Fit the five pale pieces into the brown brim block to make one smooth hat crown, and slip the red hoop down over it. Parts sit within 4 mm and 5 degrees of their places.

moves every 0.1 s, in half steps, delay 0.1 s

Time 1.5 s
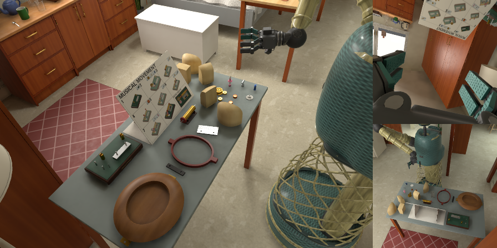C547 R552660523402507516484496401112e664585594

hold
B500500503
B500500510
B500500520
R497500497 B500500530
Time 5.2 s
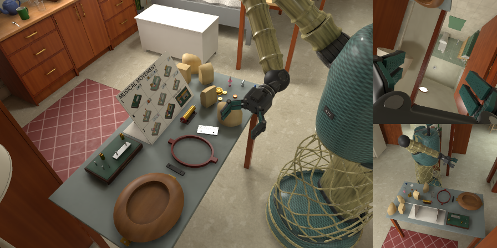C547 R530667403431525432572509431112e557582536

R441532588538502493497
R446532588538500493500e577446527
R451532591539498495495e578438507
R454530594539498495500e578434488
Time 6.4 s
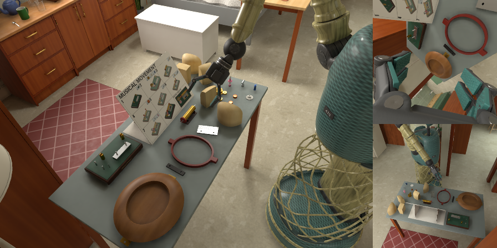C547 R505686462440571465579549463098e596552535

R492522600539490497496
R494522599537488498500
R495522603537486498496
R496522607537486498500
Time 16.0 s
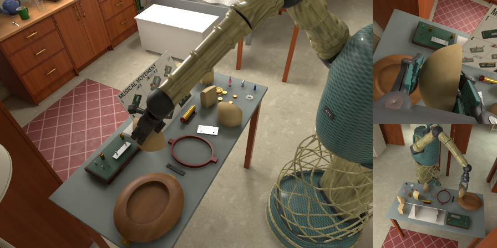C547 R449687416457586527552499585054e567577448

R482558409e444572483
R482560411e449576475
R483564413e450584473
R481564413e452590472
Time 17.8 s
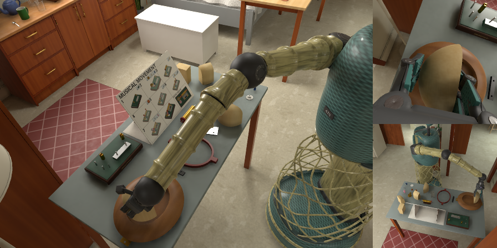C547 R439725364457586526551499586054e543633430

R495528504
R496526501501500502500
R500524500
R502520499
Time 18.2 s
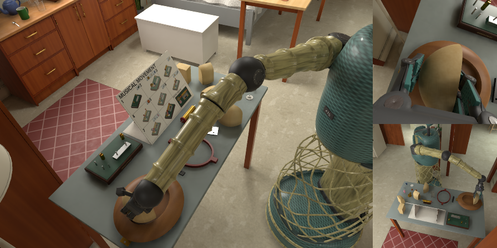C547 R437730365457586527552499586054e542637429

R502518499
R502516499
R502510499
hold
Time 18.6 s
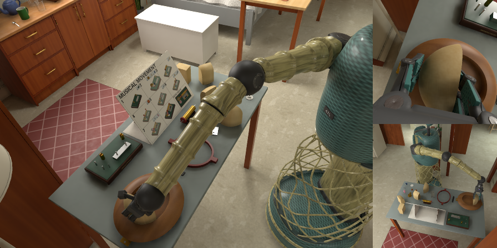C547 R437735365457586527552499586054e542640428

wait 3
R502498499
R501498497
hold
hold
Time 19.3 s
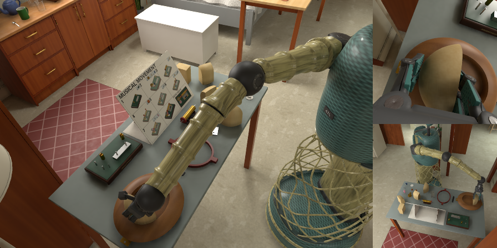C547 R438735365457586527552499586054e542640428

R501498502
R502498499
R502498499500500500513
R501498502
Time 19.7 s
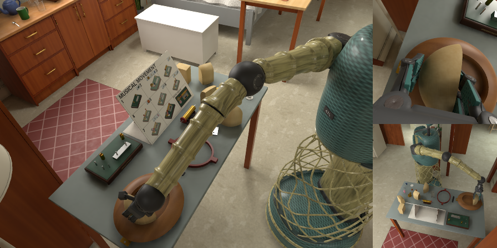C547 R438736365457586527552499586054e542640428

R501498502
R502500499
R502498499
R507484496e496490512
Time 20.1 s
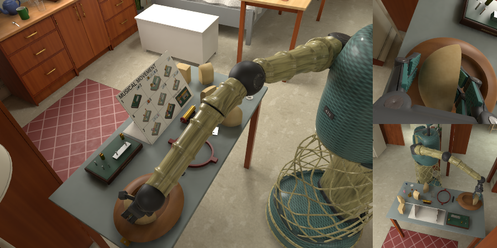C547 R438735365457586527552499586068e542640428

R516464490e497476516
R526440485e508454510
R535420479e516438505
R544408481497500499500e520422508
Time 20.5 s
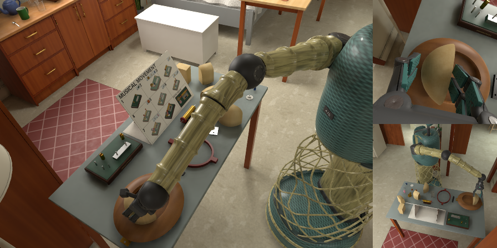C547 R442726362456586527551500586068e542634430

R549408490493500498500e522408522
R553428520484498497500e516386558
R558452552475494496500e508374599
R559472575471494495500e505378625
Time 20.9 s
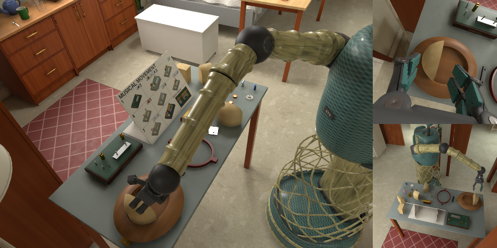C547 R451711362457587522551504586068e547614436

R561484587468494494503
R560488589471494495500
R561490591473494496506
R561490593477496500500e526430612
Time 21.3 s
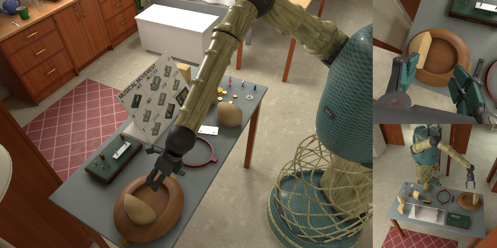C547 R465706381458591498546524585073e549590461

R558488596481498500500
R558490596485498499500
R560488594487498500504
R559490592492498501500e549444564
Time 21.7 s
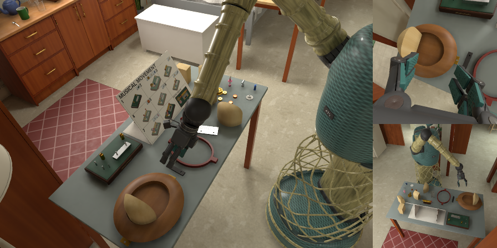C547 R476703399457589486544535583074e557575481

R560490594496498499500e550450559
R558492594e551454550
R558494594502502499500e552458546
R560498594505502496500e543468553
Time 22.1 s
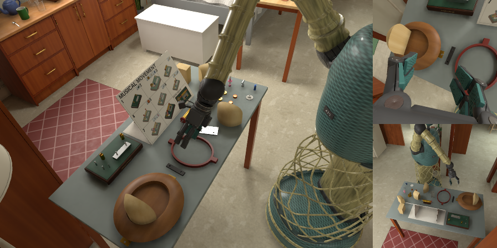C547 R490701421456588481543539581078e569563492

R560506594508502493500e533478560
R557516593509502489500
R556524591508502487500
R556530591507502485500e499510591
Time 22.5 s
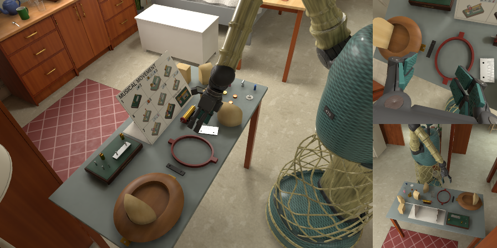C547 R503702441461591485545533583078e577557504

R559534592509500482500e494518599
R557538593508500480500e493524597
R556540591508500480500e496526592
R555540587510502480500e497530590
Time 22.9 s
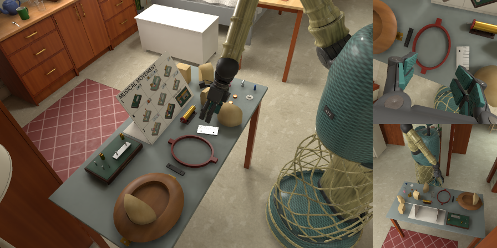C547 R514708458470595489548525584078e578559523

R556542589509502478500e497532584
R556544589507500478500e498532581
R556544589507500478500e499534577
R554544583507502478500e499534570
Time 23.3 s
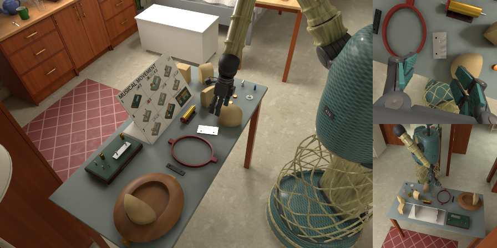C547 R527718479486599495551512585078e578565541

R549540576508502480500e499532559
R540532560507500483500e498526543
R527522542506500487500e498518526
R513512521
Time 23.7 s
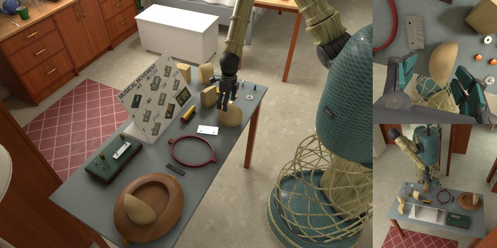C547 R537725494498600499552502585078e578571555

hold
R500500500
hold
hold
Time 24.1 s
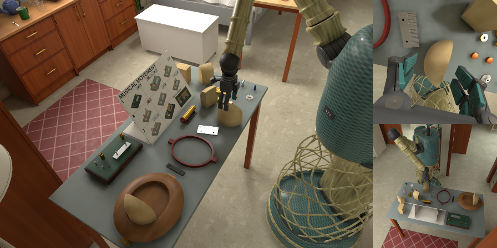C547 R538726495500600500553500585078e578572556

hold
hold
R497500499
R497500499
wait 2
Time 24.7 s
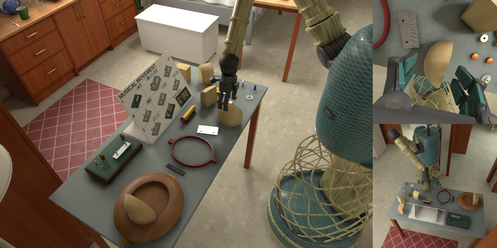C547 R537727495500600500553500585078e578573556

R505516496
R508536493500498500500
R506556494e453518467
R503564497498498501500
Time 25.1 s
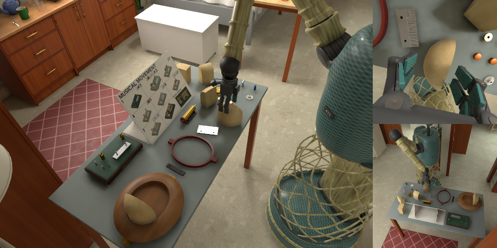C547 R538732494500600500552500585078e575573552

R500558500
R500542500
R501520497
hold
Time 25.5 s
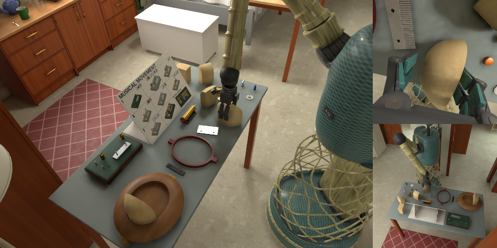C547 R538743494500600499551501586078e565578545

hold
hold
R499500498502500499463
hold
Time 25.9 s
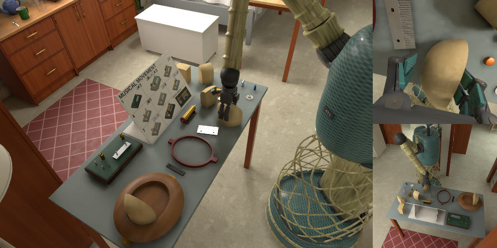C547 R538743494500600499551501586078e564578544

R500500500500500500500
hold
R501496502
R502480499
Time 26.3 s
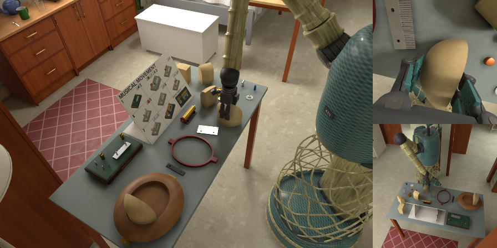C547 R538743494500600499551501586054e564578544

R499462496500498500500e531488534
R491444486500488500500e539490546
R483436476500476500500e534494545
R474440467500468500500e522500535
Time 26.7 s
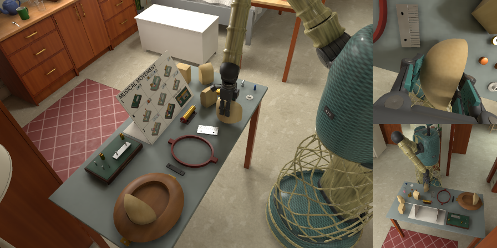C547 R537734493500600500546501589054e569576549

R471452464500464500500e508508525
R469458464502462499500e500514519
R469458464500462500500
R468458462500462500500
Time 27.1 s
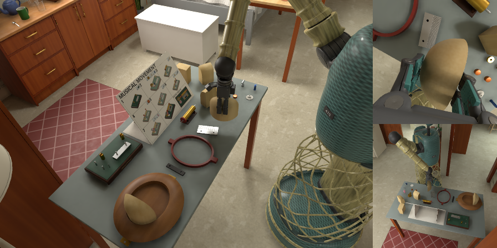C547 R531724485500600500520500598054e572577555

R469462460500462500500
R469466458500462500500
R467468459500462500500e482518502
R467472459498462501500
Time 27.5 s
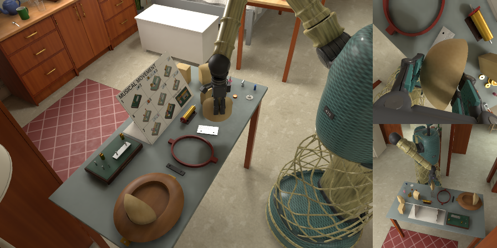C547 R524716477500600500492500600054e570579555

R464476457498462501500
R466480455500462500500
R465480453500462500500
R464484455500462500500e469522483
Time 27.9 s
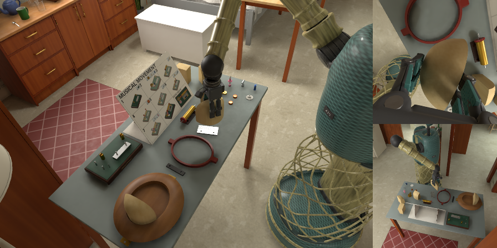C547 R516711468500600500464500593054e565582553

R462488456500462500500e466524482
R461492454500462500500e464524476
R463494453500464500500
R462496452498464501500
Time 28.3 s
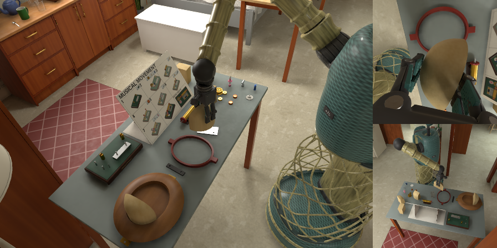C547 R508709458501600500439500579054e558587548

R462496452498462501500
R460498450500462500500
R460500452500462500500e466528467
R460500452501462502500e466530469
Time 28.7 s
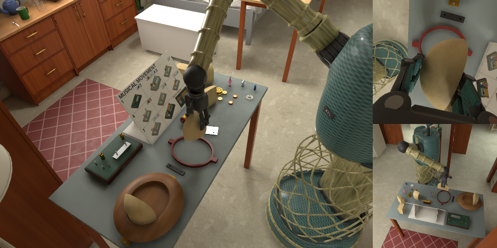C547 R501709449501600500422501562054e550592541

R460500452499462503500
R462500450498462501500
R462500450500462500500
R460500450500462500500
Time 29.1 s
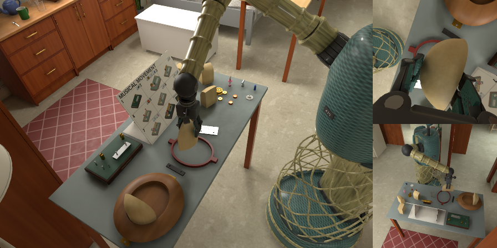C547 R491710437501600500406501534054e543598534

R460500450498462501500
R461502454498464501500e471534465
R461500454501464502500e473534465
R460502452501462502500e476532460
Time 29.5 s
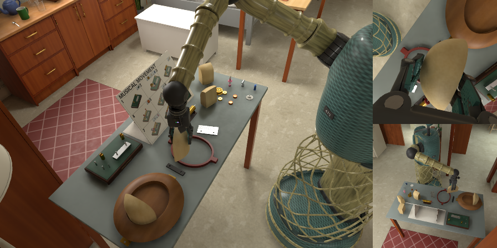C547 R482710427501600500400501506054e537604525

R462502450500462500500
R462502450498462501500
R461502454499462503500
R461504454499462503500
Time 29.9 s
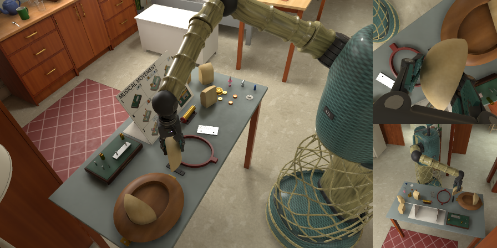C547 R474711416501600500403501477054e532611515

R463506453500464500500
R464508455500464500500e481538456
R464510455501462502500e481540458
R467514459501462502500
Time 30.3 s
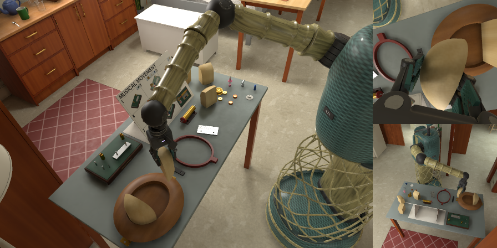C547 R465713407501600500413501451054e527619505

R469518460498462501500
R471522464498462501500
R472524467500462500500
R478532472501464502500
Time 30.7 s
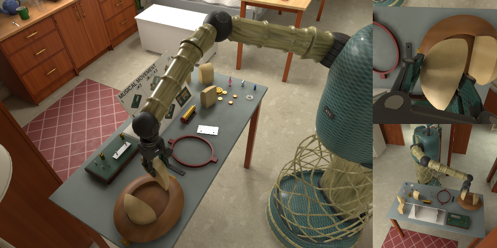C547 R459716399501600500428501431054e524627495

R483534476499468503500
R489530487498476501500
R495520491500484500500e495524491
R498510494500492500500
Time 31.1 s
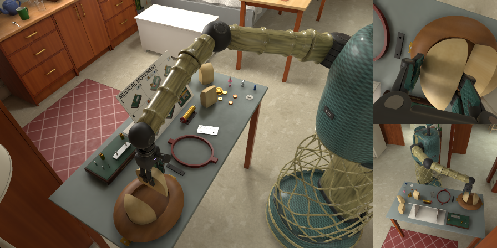C547 R455724394501600500447501415054e523634489

hold
hold
hold
hold
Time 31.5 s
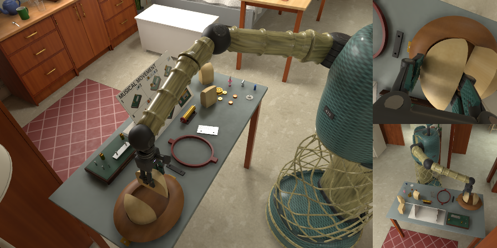C547 R455725393501600500449500414054e522636488

R501498502
R501504502
R501514502498500501500
R502524499
R502526499
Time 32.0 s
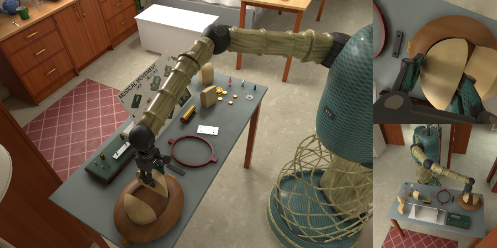C547 R455726394501600500449500414054e522637489

R502524499
R502520499
R500516500
R500516500
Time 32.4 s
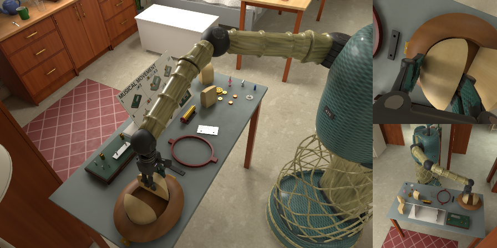C547 R455732394501600499449500414054e521639488

R500512500
hold
hold
hold
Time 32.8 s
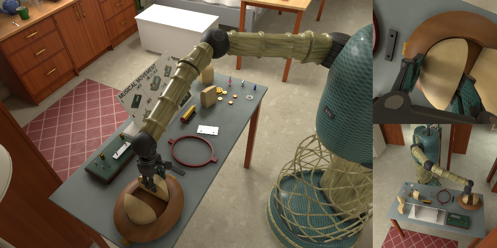C547 R455735394501600499449500414054e521641488

hold
R500500500500500500514
hold
hold
R502500499
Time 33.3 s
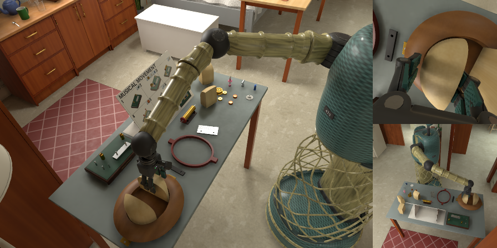C547 R455735394501600499449500414065e521641488

R501490497
R501472497e501492504
R502448499e503482508
R501422502
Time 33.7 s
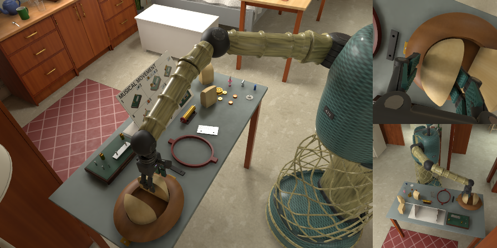C547 R455731393501600499449500414068e521640488

R503406509499502503500
R509406526498508505500
R519426555495514510500e516438579
R526460582493520515500e521442611
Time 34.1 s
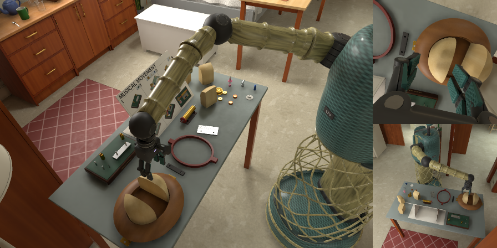C547 R456712397497600498446497416068e524629493

R532486599493526517500e527448622
R533496603493530515500e531454616
R534500600494532515503e537458608
R534500600494532513500e541460600
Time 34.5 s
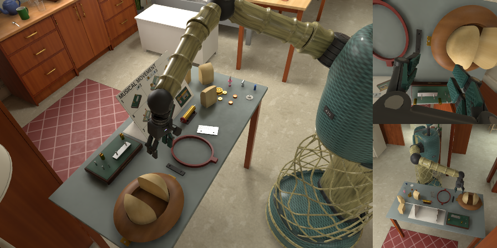C547 R463709418484599494432484429068e529617518

R536502604494534513500e544464599
R534502605494534513500e545472595
R535502602494534513500e548476591
R535502602491532511500e550480591
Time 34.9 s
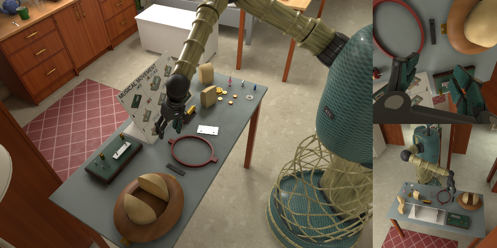C547 R470710441472596494418473449071e538609539

R535502602491532511503e552488590
R535502602491534511500e554496589
R535504602491534510500e556506591
R534502600490532508500e560512594
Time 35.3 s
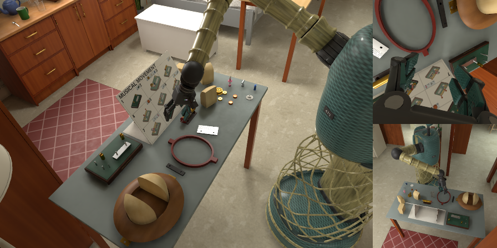C547 R478710463462593495411463473074e550607560

R534502598490532508500e560520594
R534504600489532506500e564530594
R535506602487532505503e571538596
R535504602486532503500e577548596
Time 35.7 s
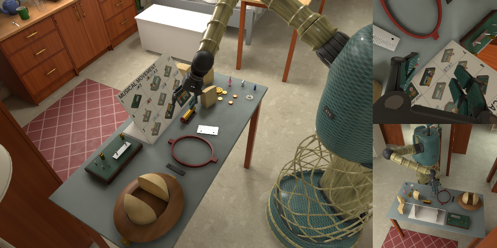C547 R484711482457590496410457495074e563611581

R535502602486532503500e581558595
R537504602487530500500e587568593
R537504602487530498500e591578587
R535506602486532496500e594590582
